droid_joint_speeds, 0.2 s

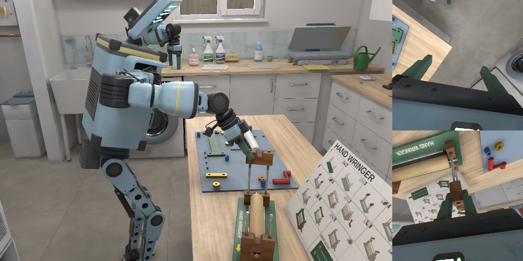R joints 92 130 -85 119 -104 48 -145, 240 -683 215, 46 -34 -82, 60 80 0, 23. L joints 122 63 -79 117 -73 108 -122, 388 304 335, 0 1 -100, 0 100 1, 110. Torso joints 471. Base. Camera -334 -1443 689, 41 83 -38, 89 -45 -1

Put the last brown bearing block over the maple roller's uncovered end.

[0.00, -0.01, -0.07, 0.00, -0.06, -0.06, 0.03, 1.00, 0.00, 0.00, 0.00, 0.00, 0.00, 0.00, 0.00, 0.00, 0.000, 0.000, 0.000, 0.00]
